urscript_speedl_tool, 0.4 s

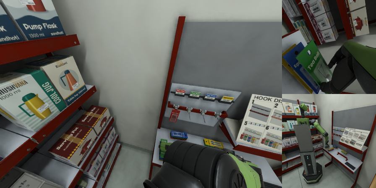R 193 834 353, 12 83 54, -99 3 17, 26, tips 15 18 124, 15 73 125, 6 44 64, -10 42 57. Base. Head -44 38. Camera 924, 0 62 79, 100 0 0

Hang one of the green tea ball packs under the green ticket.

speedl(in_tool([-0.054, -0.043, -0.055, 0.29, -0.23, -0.69]), a=5)
rq_move(227)
set_thumb([0.000, 0.000, 0.000])
set_index([0.000, 0.000, 0.000])
set_middle([0.000, 0.003, -0.001])
set_ring([0.000, 0.000, 0.000])
set_base([0.000, 0.000, 0.000])
set_head([0.00, 0.00])
